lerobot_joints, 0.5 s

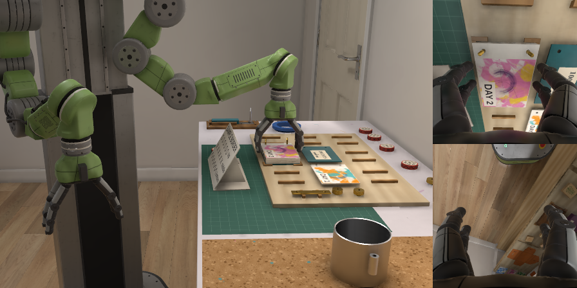R joints -10 -32 65 80 119 149 39, 404 -140 30, 0 0 -100, 0 100 0, 126, tips 18 -74 147, 18 74 147, -18 74 147, -18 -74 147. L joints 64 -37 77 72 122 145 -58, 228 495 41, 0 0 -100, 45 90 0, 106, tips 18 62 147, 18 -61 147, -18 -61 147, -18 61 146. Torso joints 671. Base. Camera 1339 -315 490, -84 45 -31, 47 88 0
{"right_j1.pos": -10.0, "right_j2.pos": -31.9, "right_j3.pos": 65.4, "right_j4.pos": 79.9, "right_j5.pos": 118.7, "right_j6.pos": 149.4, "right_j7.pos": 38.7, "right_grip.pos": 100, "right_thumb_x.pos": 18.4, "right_thumb_y.pos": -73.9, "right_thumb_z.pos": 146.7, "right_index_x.pos": 18.4, "right_index_y.pos": 73.7, "right_index_z.pos": 146.7, "right_middle_x.pos": -18.4, "right_middle_y.pos": 73.7, "right_middle_z.pos": 146.7, "right_ring_x.pos": -18.4, "right_ring_y.pos": -73.7, "right_ring_z.pos": 146.7, "left_j1.pos": 63.6, "left_j2.pos": -36.9, "left_j3.pos": 76.5, "left_j4.pos": 71.7, "left_j5.pos": 122.3, "left_j6.pos": 144.9, "left_j7.pos": -57.7, "left_grip.pos": 84, "left_thumb_x.pos": 18.4, "left_thumb_y.pos": 61.5, "left_thumb_z.pos": 147.0, "left_index_x.pos": 18.4, "left_index_y.pos": -61.0, "left_index_z.pos": 146.8, "left_middle_x.pos": -18.4, "left_middle_y.pos": -61.3, "left_middle_z.pos": 146.7, "left_ring_x.pos": -18.4, "left_ring_y.pos": 61.3, "left_ring_z.pos": 146.5, "t1.pos": 670.6, "forward.pos": 0.0, "left.pos": 0.0, "turn_left.pos": 0.0}

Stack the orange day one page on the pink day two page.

{"right_j1.pos": -10.0, "right_j2.pos": -31.9, "right_j3.pos": 65.4, "right_j4.pos": 79.8, "right_j5.pos": 118.7, "right_j6.pos": 149.5, "right_j7.pos": 38.7, "right_grip.pos": 100, "right_thumb_x.pos": 18.4, "right_thumb_y.pos": -73.8, "right_thumb_z.pos": 146.7, "right_index_x.pos": 18.4, "right_index_y.pos": 73.6, "right_index_z.pos": 146.7, "right_middle_x.pos": -18.4, "right_middle_y.pos": 73.6, "right_middle_z.pos": 146.7, "right_ring_x.pos": -18.4, "right_ring_y.pos": -73.6, "right_ring_z.pos": 146.7, "left_j1.pos": 55.9, "left_j2.pos": -27.4, "left_j3.pos": 80.5, "left_j4.pos": 61.3, "left_j5.pos": 116.5, "left_j6.pos": 152.0, "left_j7.pos": -55.4, "left_grip.pos": 85, "left_thumb_x.pos": 18.4, "left_thumb_y.pos": 61.7, "left_thumb_z.pos": 147.0, "left_index_x.pos": 18.4, "left_index_y.pos": -61.5, "left_index_z.pos": 146.7, "left_middle_x.pos": -18.4, "left_middle_y.pos": -61.7, "left_middle_z.pos": 146.6, "left_ring_x.pos": -18.4, "left_ring_y.pos": 61.7, "left_ring_z.pos": 146.4, "t1.pos": 670.6, "forward.pos": 0.0, "left.pos": -0.1, "turn_left.pos": 0.0}
